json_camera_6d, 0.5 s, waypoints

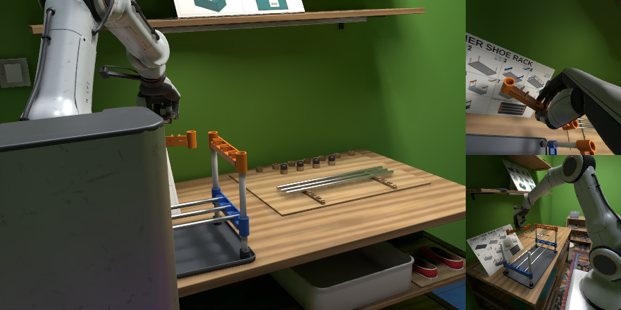R -225 -45 1358, 1 96 29, -3 -29 96, 18, tips 21 47 176, 34 86 178, 9 86 178, -14 61 79, -31 60 72. Base. Camera 602, -4 -96 -29
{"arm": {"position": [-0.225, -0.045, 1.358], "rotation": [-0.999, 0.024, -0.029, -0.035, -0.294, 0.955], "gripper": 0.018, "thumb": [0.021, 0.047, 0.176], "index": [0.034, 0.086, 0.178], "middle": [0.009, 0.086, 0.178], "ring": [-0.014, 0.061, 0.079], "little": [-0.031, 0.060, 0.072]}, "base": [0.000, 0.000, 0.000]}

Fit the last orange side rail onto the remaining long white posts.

{"arm": {"position": [-0.317, -0.083, 1.212], "rotation": [-0.856, -0.126, 0.502, 0.516, -0.275, 0.811], "gripper": 0.003, "thumb": [0.022, 0.072, 0.168], "index": [0.032, 0.074, 0.174], "middle": [0.008, 0.071, 0.171], "ring": [-0.014, 0.061, 0.079], "little": [-0.031, 0.060, 0.072]}, "base": [0.000, 0.000, 0.000]}
